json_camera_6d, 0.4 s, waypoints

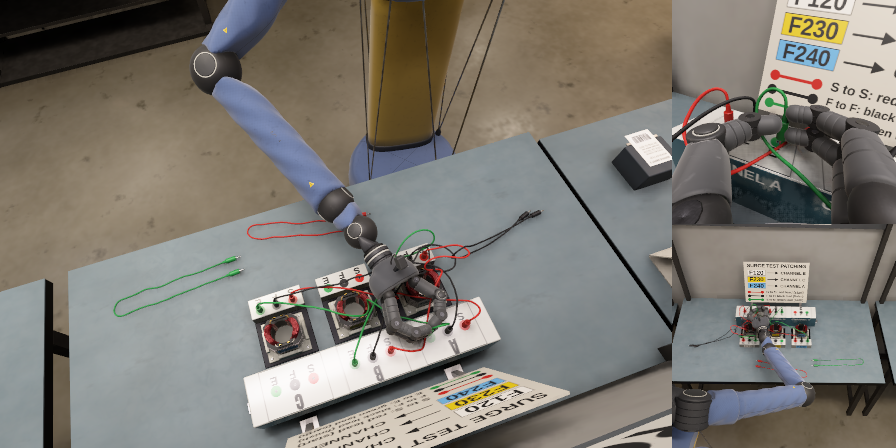R 195 222 844, 53 77 -36, -84 43 -31, 3, tips 0 -14 158, 15 11 160, -15 12 160. Base. Camera 992, -5 -46 -89
{"arm": {"position": [0.195, 0.222, 0.844], "rotation": [0.086, -0.468, -0.880, -0.845, 0.434, -0.313], "gripper": 0.003, "thumb": [0.000, -0.014, 0.158], "index": [0.015, 0.011, 0.160], "middle": [-0.015, 0.012, 0.160]}, "base": [0.000, 0.000, 0.000]}

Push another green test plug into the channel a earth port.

{"arm": {"position": [0.181, 0.208, 0.850], "rotation": [0.084, -0.469, -0.879, -0.845, 0.434, -0.312], "gripper": 0.000, "thumb": [0.000, -0.006, 0.154], "index": [0.015, 0.005, 0.156], "middle": [-0.015, 0.004, 0.156]}, "base": [0.000, 0.000, 0.001]}
